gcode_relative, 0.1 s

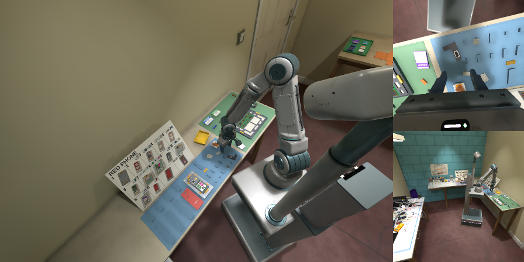R 352 137 71, -1 1 -100, -29 96 1, 56. Base. Camera -122 480 985, 58 -21 -79, -43 -90 -8

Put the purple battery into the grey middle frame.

G91 G1 X1.7 Y-24.3 Z-0.1 A0.1 B0.0 C-0.4 S56.3
